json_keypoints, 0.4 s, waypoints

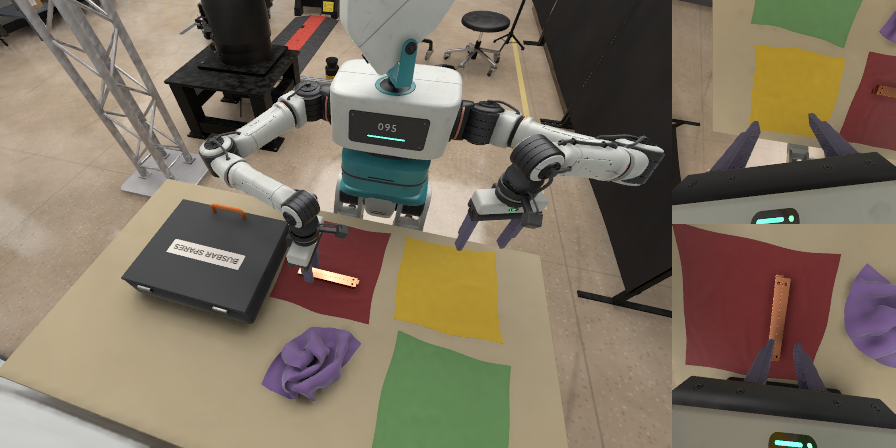R 461 -126 60, 0 0 -100, 100 -2 0, 36. L 352 271 181, 0 0 -100, 30 -95 0, 91. Base. Camera 822 54 780, -58 -17 -79, -26 97 -2
{"right": {"points": [460.4, -126.3, 179.6, 432.4, -125.5, 59.6, 488.6, -126.8, 59.7]}, "left": {"points": [352.2, 271.3, 301.3, 368.3, 218.5, 181.3, 334.8, 323.9, 181.3]}, "base": [0.0, 0.0, 0.000]}

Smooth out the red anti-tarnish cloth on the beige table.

{"right": {"points": [468.3, -141.7, 181.8, 440.4, -141.0, 61.8, 496.6, -142.2, 61.8]}, "left": {"points": [377.9, 240.5, 281.7, 378.2, 190.8, 161.6, 376.9, 290.4, 161.7]}}
